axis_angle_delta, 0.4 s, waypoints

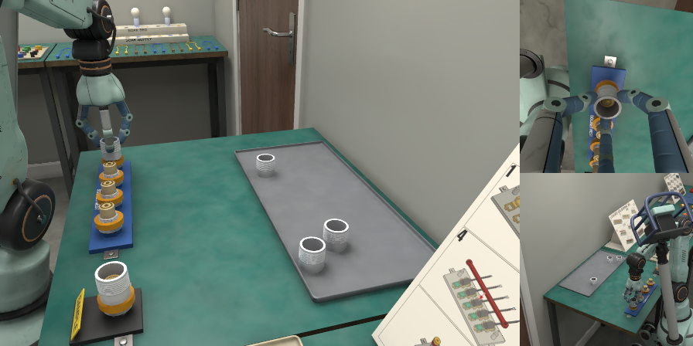R 146 212 78, 0 0 -100, 92 -39 0, 33, tips 0 -23 146, 23 13 146, -22 12 146. Base. Camera 237 -691 444, 23 86 -46, 97 -26 0

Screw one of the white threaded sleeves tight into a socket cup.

position: 0.1 0.1 -0.2; rotation: 0.00 0.00 -1.00 50.9; gripper: 1.9; thumb: 0.0 1.0 -0.4; index: -1.6 -0.8 -0.6; middle: 1.6 -0.8 -0.7
base: 0.0 0.0 0.0
